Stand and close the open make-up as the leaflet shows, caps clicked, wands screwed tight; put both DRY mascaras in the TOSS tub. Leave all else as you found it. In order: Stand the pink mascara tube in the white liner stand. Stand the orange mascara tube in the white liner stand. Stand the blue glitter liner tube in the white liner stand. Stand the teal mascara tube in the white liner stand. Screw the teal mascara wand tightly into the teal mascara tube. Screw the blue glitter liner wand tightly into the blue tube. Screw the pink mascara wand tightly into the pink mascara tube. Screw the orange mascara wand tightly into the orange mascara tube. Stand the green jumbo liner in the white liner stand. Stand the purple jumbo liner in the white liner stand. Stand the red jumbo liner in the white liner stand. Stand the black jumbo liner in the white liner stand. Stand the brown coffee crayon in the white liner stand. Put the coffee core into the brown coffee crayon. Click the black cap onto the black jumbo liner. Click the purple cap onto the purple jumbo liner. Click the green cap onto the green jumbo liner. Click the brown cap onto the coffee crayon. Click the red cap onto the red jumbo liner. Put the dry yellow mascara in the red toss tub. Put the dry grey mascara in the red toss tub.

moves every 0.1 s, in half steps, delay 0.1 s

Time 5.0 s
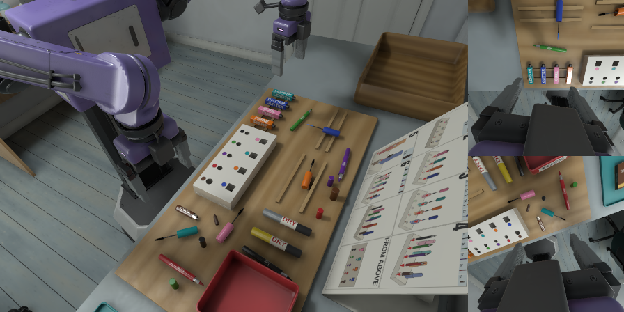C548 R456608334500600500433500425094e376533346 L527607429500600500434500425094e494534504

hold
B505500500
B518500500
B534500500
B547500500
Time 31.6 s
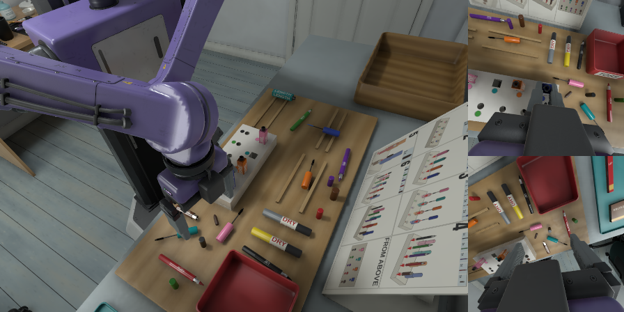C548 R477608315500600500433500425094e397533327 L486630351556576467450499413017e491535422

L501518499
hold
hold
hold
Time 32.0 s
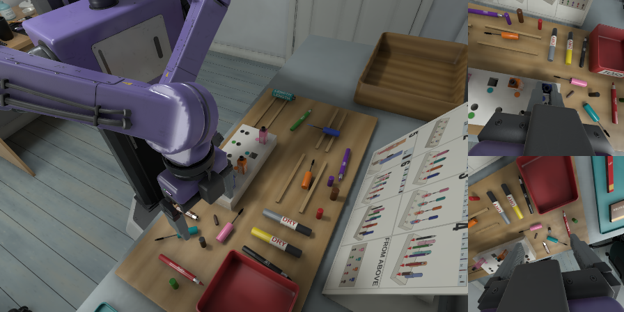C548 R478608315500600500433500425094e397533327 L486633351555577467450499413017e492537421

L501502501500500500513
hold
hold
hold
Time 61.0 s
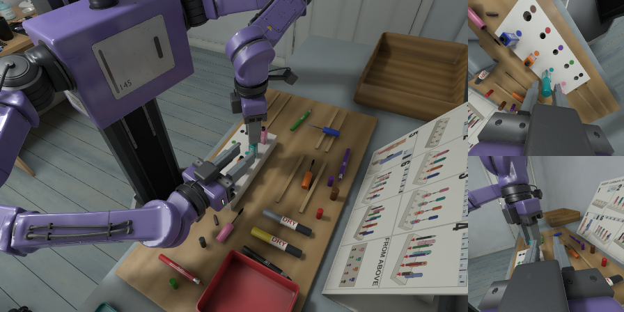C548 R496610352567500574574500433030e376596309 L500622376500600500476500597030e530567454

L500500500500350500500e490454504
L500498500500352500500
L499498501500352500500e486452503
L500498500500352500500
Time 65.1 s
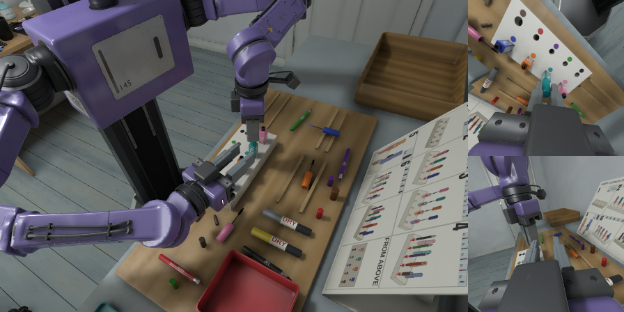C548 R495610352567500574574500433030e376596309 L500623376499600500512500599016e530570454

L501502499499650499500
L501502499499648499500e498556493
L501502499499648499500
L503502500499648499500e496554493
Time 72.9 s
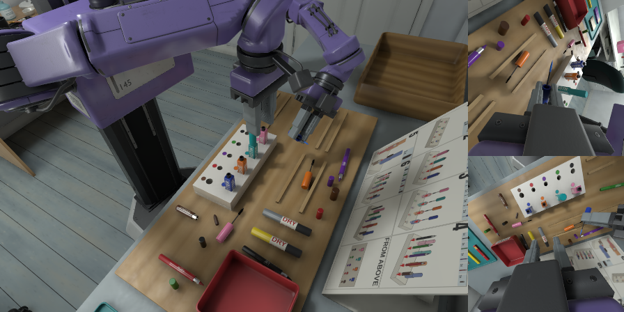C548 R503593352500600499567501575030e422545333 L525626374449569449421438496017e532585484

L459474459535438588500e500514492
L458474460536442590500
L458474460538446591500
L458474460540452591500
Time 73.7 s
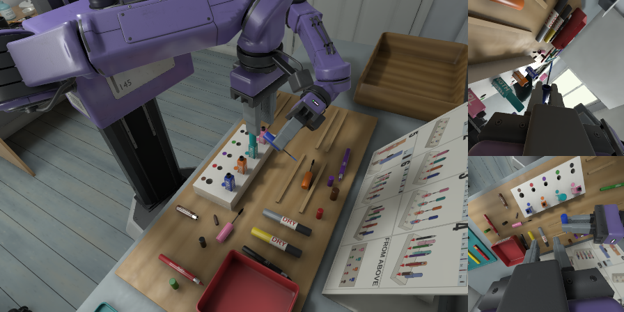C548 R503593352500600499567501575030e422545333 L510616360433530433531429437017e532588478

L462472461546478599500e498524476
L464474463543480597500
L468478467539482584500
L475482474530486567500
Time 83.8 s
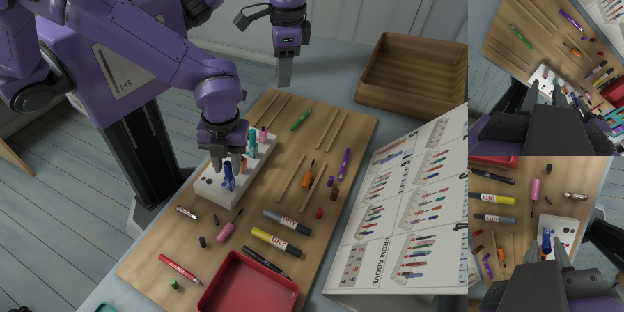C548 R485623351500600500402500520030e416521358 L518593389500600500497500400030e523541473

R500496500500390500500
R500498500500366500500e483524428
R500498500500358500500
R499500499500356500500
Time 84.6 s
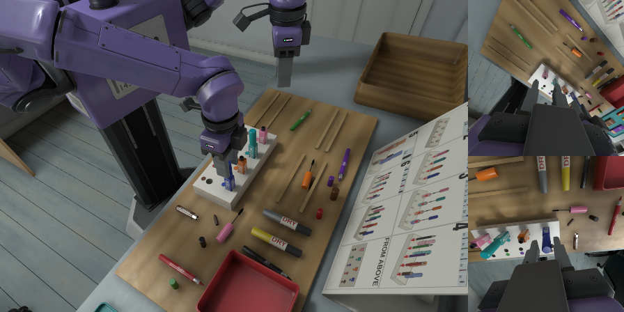C548 R485622351500600500475500403030e411531336 L518593389500600500497500400030e523542473

R500500500500356500500
R500500500500356500500e493556446
R500500500500354500500
R500500500500354500500
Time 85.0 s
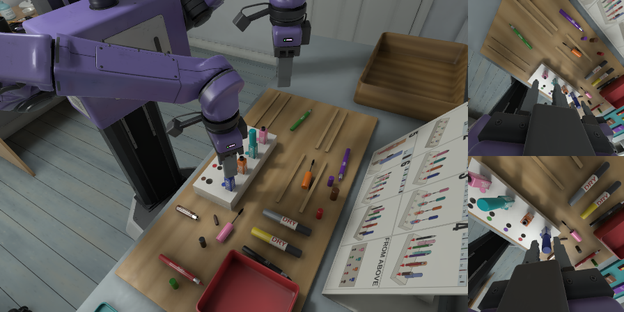C548 R485622351500600500545500411030e410537330 L518593389500600500497500400030e523542473

R501500499500354500500e496554460
R500500500500354500500
R500502500500356500500e498556468
R499502499500356500500
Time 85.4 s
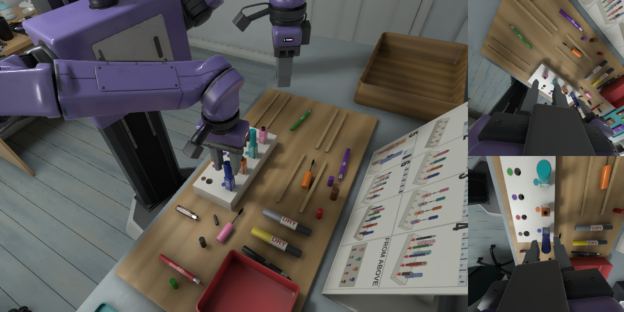C548 R485622351500600500599500484030e409548322 L518593389500600500497500400030e523541473

R500500500500356500500e499556475
R500500500500354500500
R500500500500354500500e501556479
R500500500500354500500
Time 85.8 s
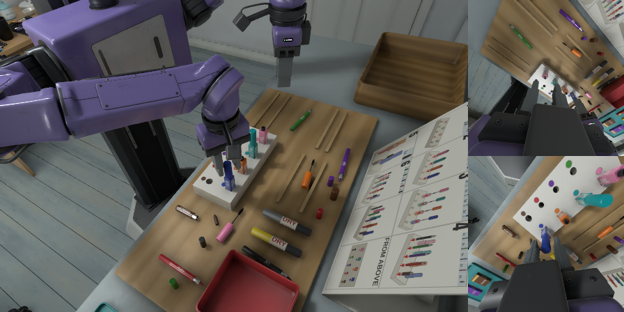C548 R485622351500600500585500553030e409554319 L518593389500600500497500400030e523541473

R500500500500354500500
R500500500500354500500e501552487
R500500500500354500500
R500500500500356500500e501554490
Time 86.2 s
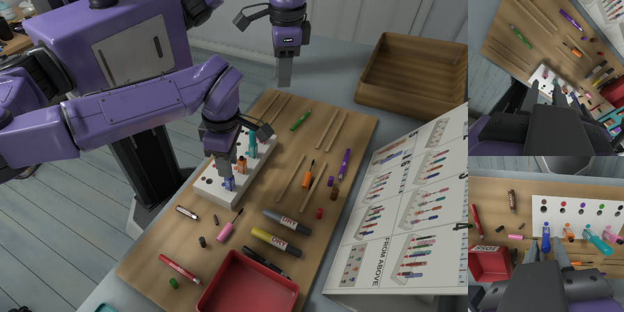C548 R485622351500600500518500598030e409562316 L518593389500600500497500400030e523541473

R500500500500380500500
R500500500500424500500
hold
R500500500
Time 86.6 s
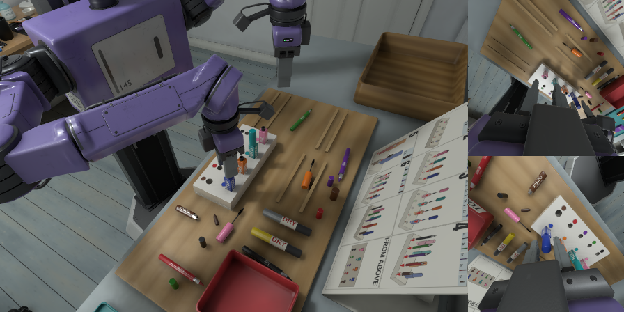C548 R485622351500600499457500591030e410570315 L518593389500600500497500400030e523542473

hold
hold
R500500500501500499470
hold
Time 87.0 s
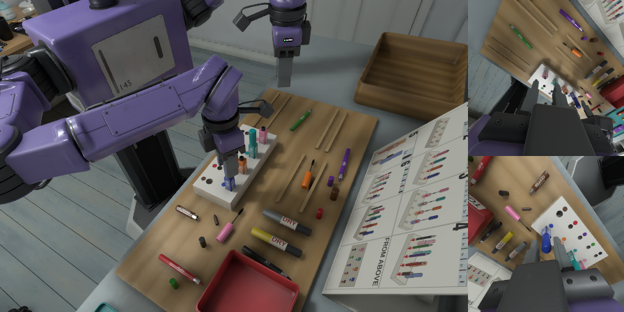C548 R485622351500600500455500590025e410570315 L518593389500600500497500400030e523541473

hold
R499500501500500500500
R499500501500508500500
R500502500500546500500
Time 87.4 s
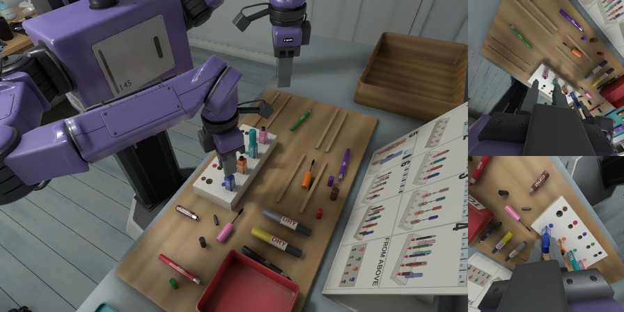C548 R485622351500600500455500590016e409570315 L518593389500600500497500400030e523541473

R500502500500590500500e499470504
R500502500500624500500
R500502500500640500500e500460508
R500502500500644500500
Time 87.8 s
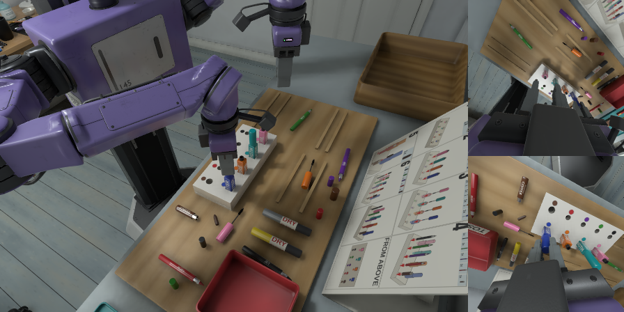C548 R485622351500600500503500600016e409566315 L518593389500600500497500400030e523541473

R500502500500646500500
R500502500500646500500e499448516
R500502500500646500500
R500502500500646500500e500454517
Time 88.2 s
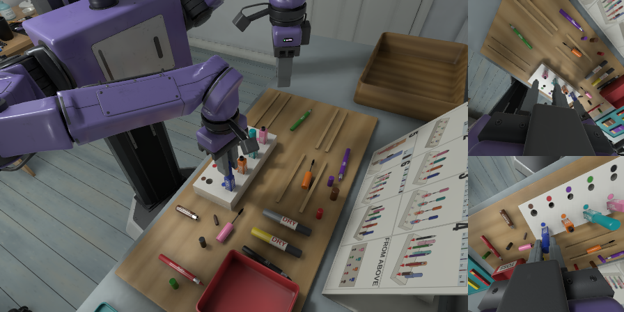C548 R485622351500600500575500566016e409558317 L518593389500600500497500400030e523542473

R500502500500646500500
R500502500500646500500
R500502500500646500500e502450527
R500502500500646500500
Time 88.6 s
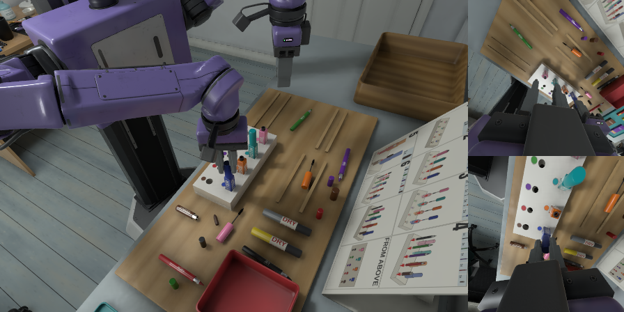C548 R485622351500600500599500489016e409550321 L518593389500600500497500400030e523541473

R500502500500646500500
R500502500500644500500e505448538
R500502500500644500500
R501502499500646500500e508452544
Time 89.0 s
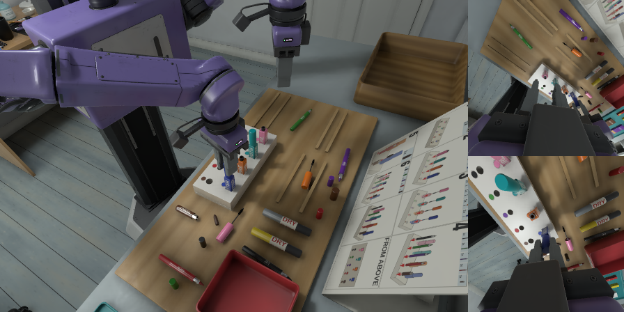C548 R485622351500600500559500419016e410541326 L518593389500600500497500400030e523541473

R501502499500646500500
R500502500500646500500e511454552
R500502500500646500500
R500502500500646500500
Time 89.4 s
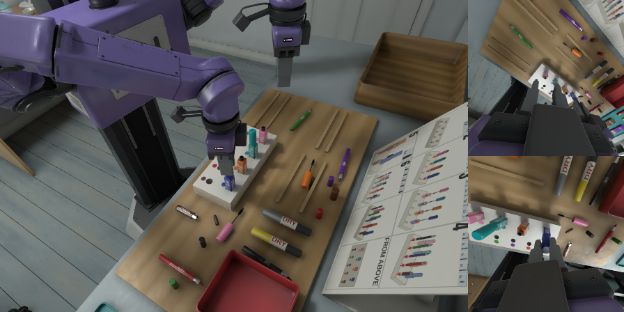C548 R485622351500600500480500402016e411533334 L518593389500600500497500400030e523541473

R500502500500646500500e513458565
R500502500500644500500
R500502500500644500500
R500502500500646500500e517470572
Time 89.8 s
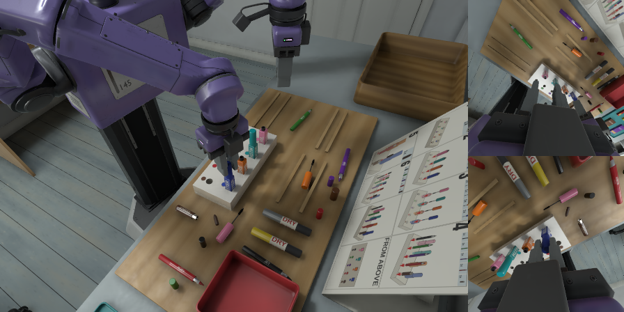C548 R485623351500600500415500448016e413525344 L518593389500600500497500400030e523541473

R501500499499640501500
R501500499499602501500
R501500499500558500500
hold
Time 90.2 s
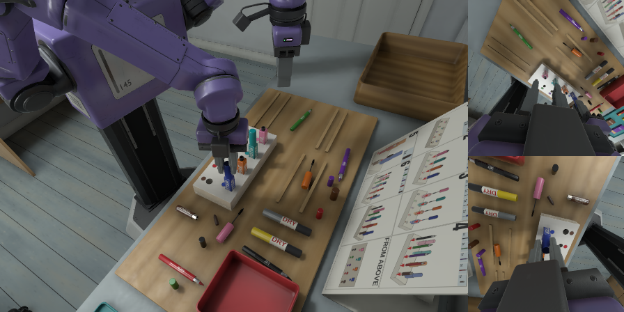C548 R485623351500600500401500515017e416521356 L518593389500600500497500400030e523541473

hold
R500500500
hold
R500500500500502500514
hold
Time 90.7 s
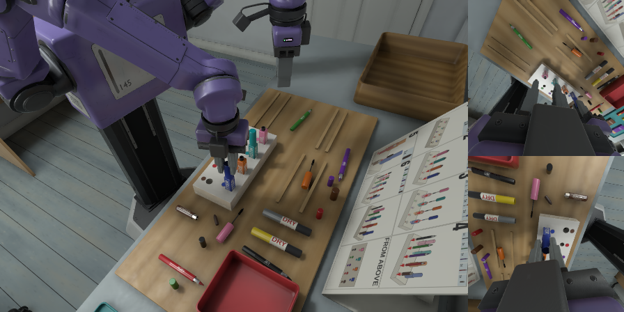C548 R485623351500600500402500520018e416521357 L518593389500600500497500400030e523541473

hold
hold
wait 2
R500472500
R500446494500502500500
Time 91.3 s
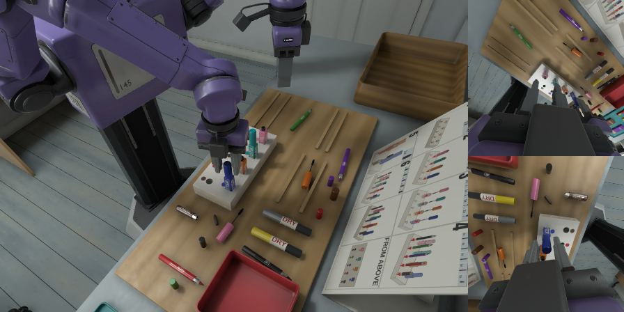C548 R485623351500600500402500521030e416521357 L518593389500600500497500400030e523541473

R499432466499516499500
R496446435500532500500e477492486
R494498411500544500500e499512475
R496558405500546500500e525530465
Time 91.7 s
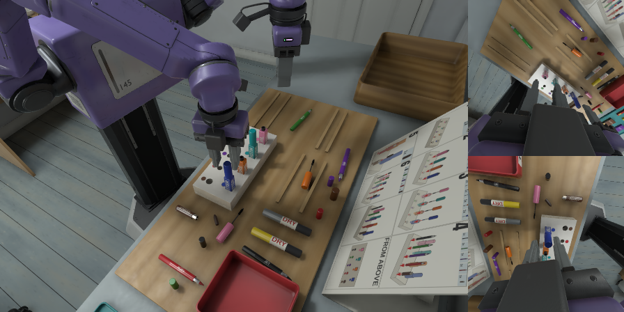C548 R485613345500600500405500531030e412519356 L518593389500600500497500400030e523541473

R495606415500542500500e543546464
R497624431500534500500e553552465
R496614449499526501500e547550471
R498590465497518500500
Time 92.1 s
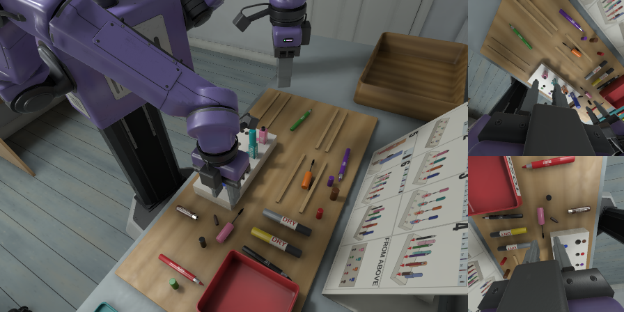C548 R484629331500600501414499552030e419527350 L518593389500600500497500400030e523541473

R498556479
R498528490499504499500
R500510497
hold
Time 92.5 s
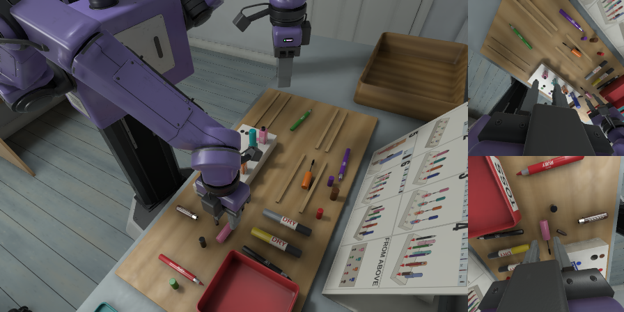C548 R484638328500600500418500557030e422530348 L518593389500600500497500400030e523541473

hold
hold
R499522501500500500492
R499542501
R496556502
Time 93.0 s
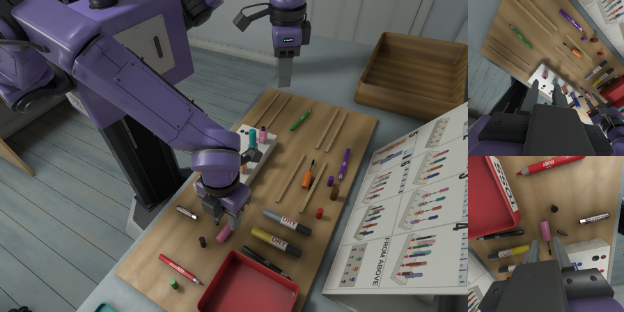C548 R484640328500600500418500557022e423531348 L518593389500600500497500400030e523541473

R499554501
R500538500
R500520500
hold
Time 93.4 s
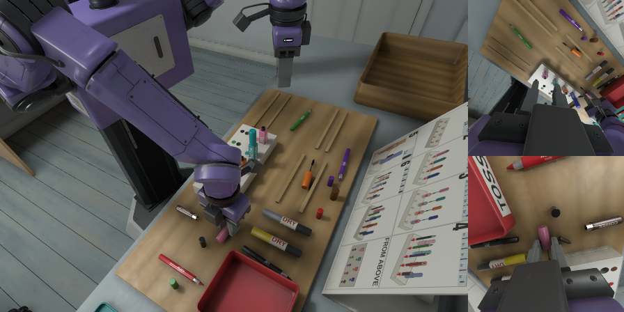C548 R484648328500600500418500557022e426535347 L518593389500600500497500400030e523541473

hold
hold
R500500500500500500478
hold
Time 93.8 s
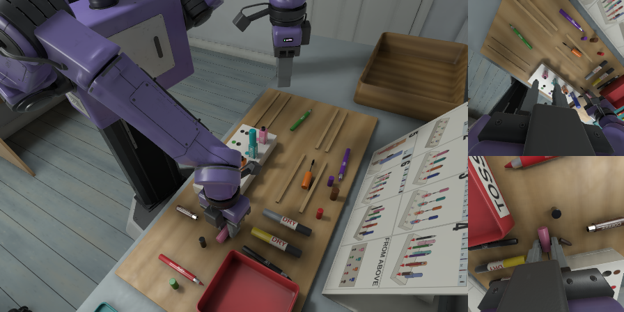C548 R484648328500600500418500557022e426535347 L518593389500600500497500400030e523541473

hold
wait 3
R504470501501494499500 L490500479
R510440501506484497500 L478500457
R530420503517458491500 L460500429e487488427
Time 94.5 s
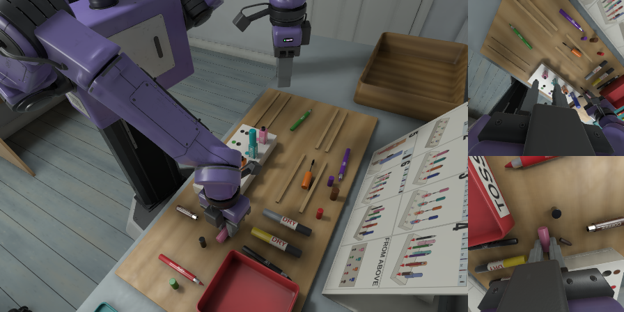C548 R484648328500600500417500556017e426535347 L518593389500600500497500400030e523541472

R545420505528432485500 L451500412e481490413
R560426504536412482500 L453500416e480492417
R565430504539402479500 L463502429e481494433
R564434508539400476500 L478500457
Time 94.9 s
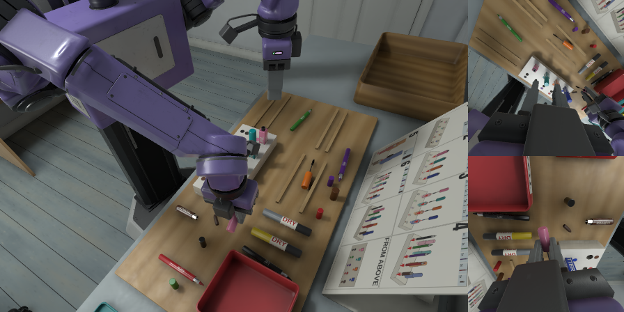C548 R490635329504599513404500528017e419535339 L511593376500600501497501400030e520539459

R558438514540400472500
R550446523540402466500
R540456530540404461500
R532466536540408452500
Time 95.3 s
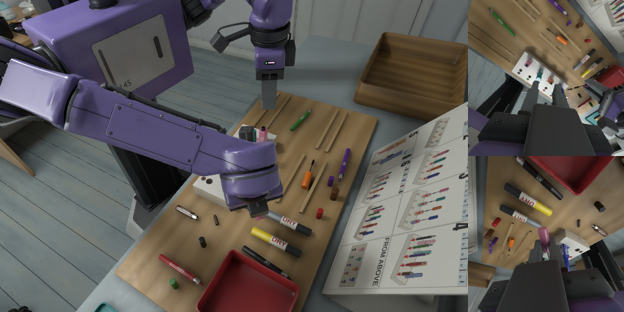C548 R500624331503593537405514473017e421547330 L508593371500600500497500400030e518539454

R527470542540410447500
R524472545541416440500
R522470546539418435500
R524470545539424430500e517570494
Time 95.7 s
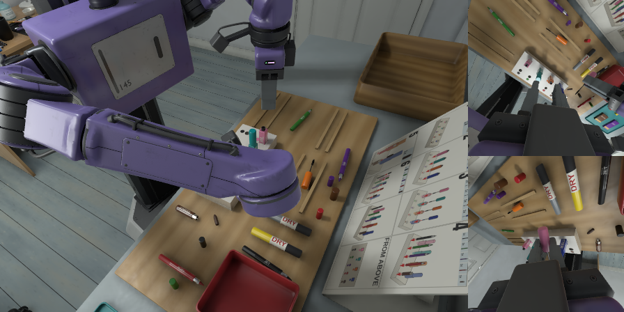C548 R506618338503579561444552436017e424561326 L508593371500600500497500400030e518539454

R524470545538428425500
R525472543539432421500
R522470543539436418500
R522470543537442414500
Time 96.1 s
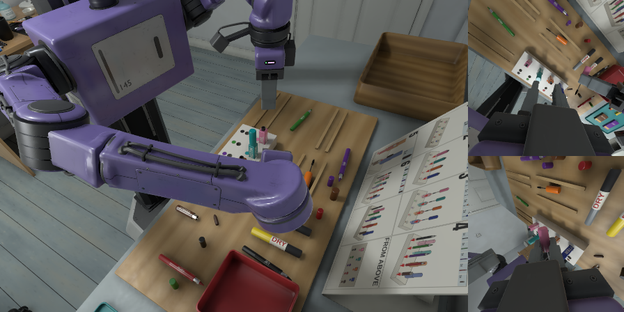C548 R509613345504562579499579438017e428572327 L508593371500600500497500400030e518539454

R521472545539448410500
R515478551537456406500
R507486556537462403500
R496494565537470400500
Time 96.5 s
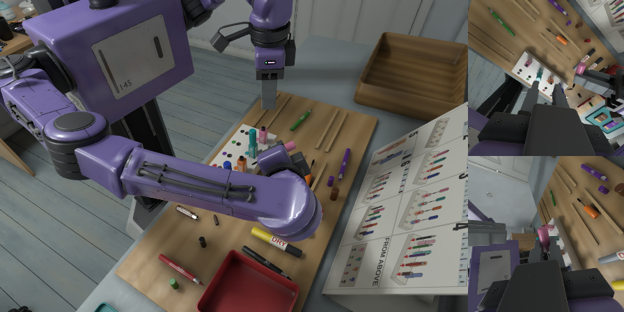C548 R512609352504543590549578460017e431578330 L508593371500600500497500400030e518539454

R489502570536476399500
R482506574537480397500
R481508573536482401500e471574489
R482506563532484414500e487574505
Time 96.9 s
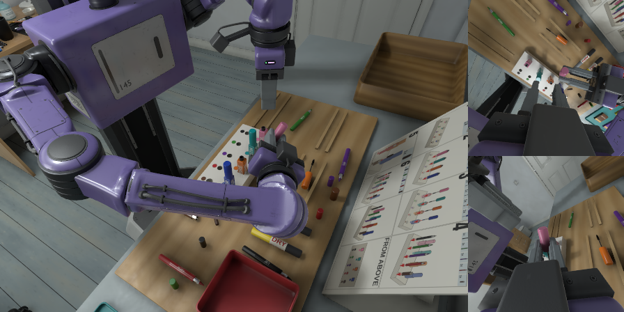C548 R511609363507520598589543485017e426586325 L508593371500600500497500400030e518539454

R486506550525488430500e497560511
R489504531516492454500
hold
hold
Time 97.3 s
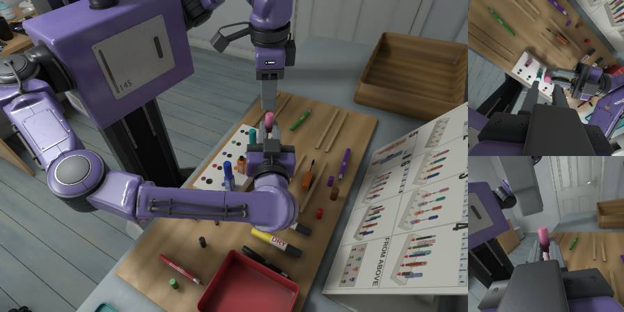C548 R509610372504501600600503496017e424597326 L508593371500600500497500400030e518539454

hold
hold
L500528500
L500556500499502501500
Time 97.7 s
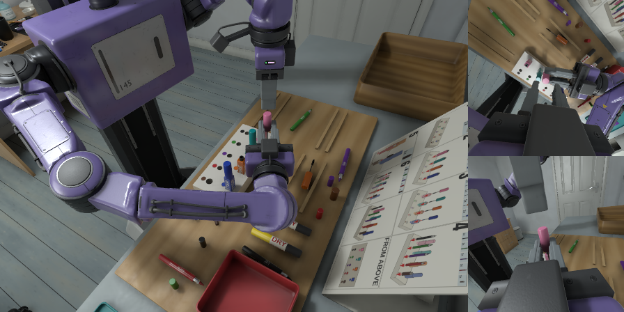C548 R508610372503500600600500497017e424597326 L508593371500600500497500400030e518539454

L500574500
L500570500e518530498
L499548501500500500500e514524497
Le508514497
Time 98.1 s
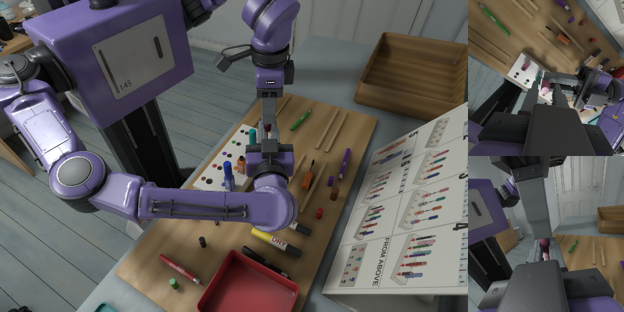C548 R508610372503500600600500497017e424597326 L508605371499600500497500400030e521543454

L499508501
hold
hold
hold
L500500500500500500470
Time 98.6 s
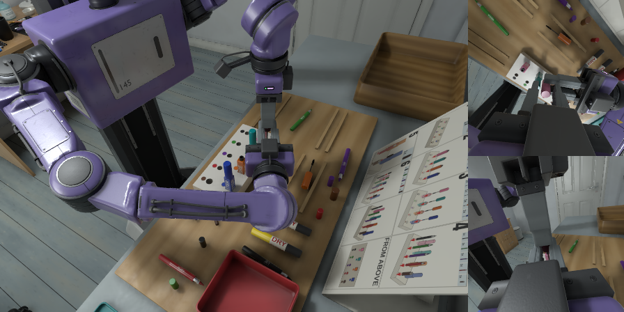C548 R508610372503500600600500497017e424597326 L508606371500600500497500400030e522544454

hold
hold
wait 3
R500500500500500500513
hold
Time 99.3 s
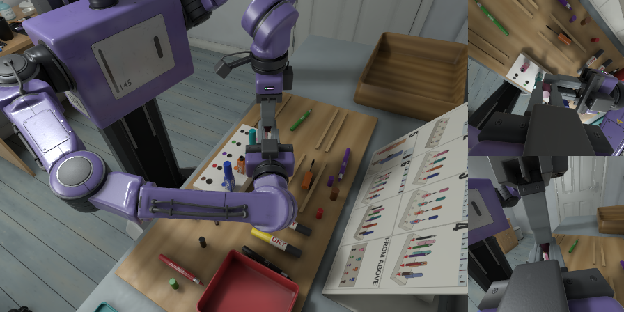C548 R508610372503500600600500497017e424597326 L508606371500600500497500400016e522544454

hold
hold
R498498490
R498498470
R497500451 L499500510500494500500
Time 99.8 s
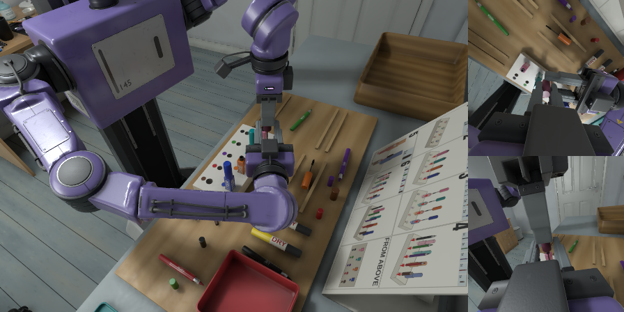C548 R508610372503500600600500497030e424597326 L508606371500600500497500400016e522544454

R499500443 L498500528500486500500
R497500453 L499500554500474500500
R498498473 L498502578500464500500
L496502585500462500500e503488578
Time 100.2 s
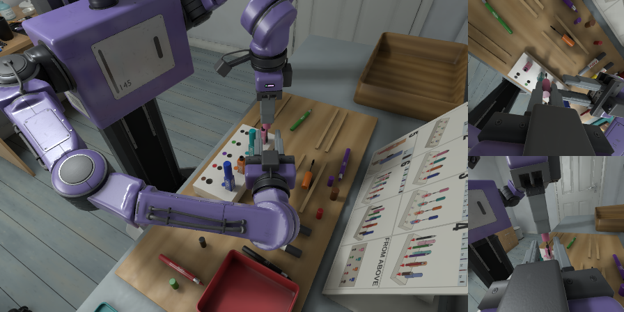C548 R508610363503500600600500497030e425596327 L508606376500600500506500400016e522542460

L495502575501466499500e503492569
L496502554503476500500
L497500530503486500500
L499500513
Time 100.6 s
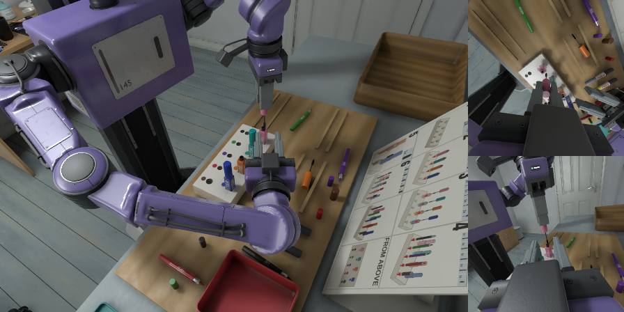C548 R508610363503500600600500497030e426596327 L507606388500600500524500403016e522541470

R500502500
hold
hold
L501504501
L501508501
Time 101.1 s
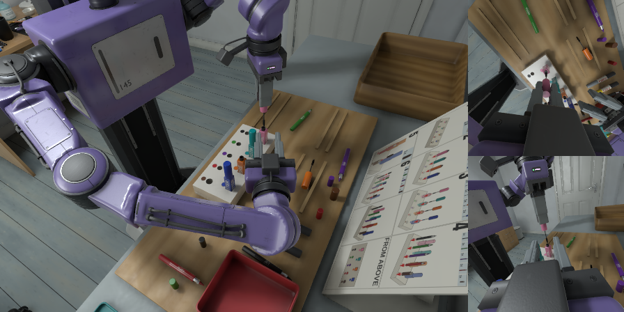C548 R508610363503500600600500497030e426596327 L507606389500600500525500403016e522541470

L501512501
L500514500
L500512500
hold
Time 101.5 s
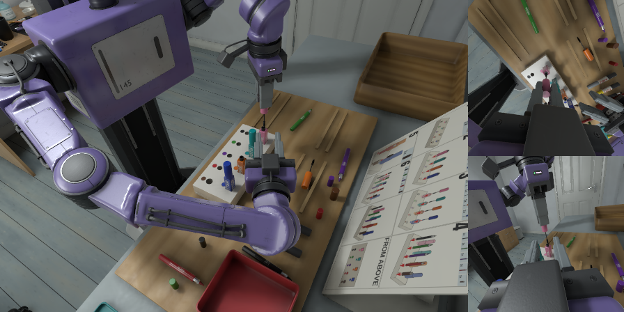C548 R508610363503500600600500497030e426596327 L507608389500600500525500403016e523541470

hold
hold
L499518501
L500536500
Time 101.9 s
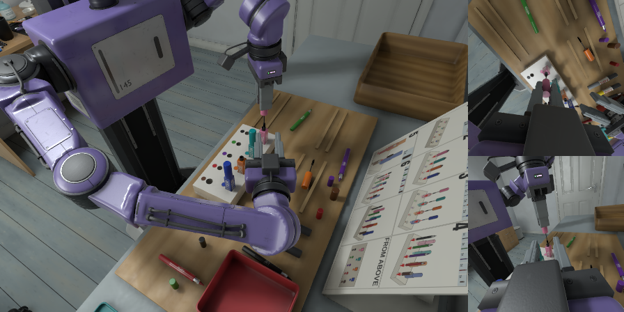C548 R508610363503500600600500497030e426596327 L507609389500600500525500403016e523542470

L500552500e513522493
L500556500e514526494
L500556500
L500550500500508500500
